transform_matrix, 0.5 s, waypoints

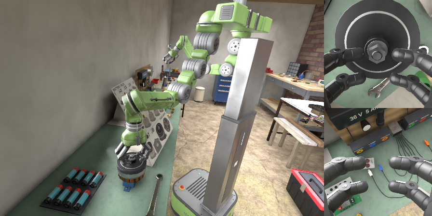R 665 -80 399, 61 11 -78, 19 -98 1, 27, tips 18 -21 131, 18 21 130, -18 21 131, -18 -22 131. L -16 738 113, 0 -1 -100, -25 -97 1, 32, tips 19 24 131, 18 -24 131, -18 -24 131, -18 24 131. Base. Camera -476 1058 564, 66 -66 -36, -68 -73 8
right matrix: 0.766 0.192 0.613 0.665 0.154 -0.981 0.114 -0.080 0.624 0.007 -0.782 0.399; gripper: 0.027; thumb: 0.018 -0.021 0.131; index: 0.018 0.021 0.130; middle: -0.018 0.021 0.131; ring: -0.018 -0.022 0.131
left matrix: 0.968 -0.252 0.000 -0.016 -0.252 -0.968 -0.005 0.738 0.002 0.005 -1.000 0.113; gripper: 0.032; thumb: 0.019 0.024 0.131; index: 0.018 -0.024 0.131; middle: -0.018 -0.024 0.131; ring: -0.018 0.024 0.131
base: 0.000 0.000 0.000

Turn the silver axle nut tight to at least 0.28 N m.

right matrix: 0.765 0.184 0.617 0.665 0.149 -0.983 0.109 -0.080 0.627 0.009 -0.779 0.399; middle: -0.018 0.021 0.130; ring: -0.018 -0.021 0.131
left matrix: 0.963 -0.269 -0.001 -0.015 -0.269 -0.963 -0.005 0.738 0.001 0.005 -1.000 0.113; gripper: 0.021; thumb: 0.019 0.019 0.131; index: 0.018 -0.018 0.131; middle: -0.018 -0.019 0.131; ring: -0.018 0.018 0.131
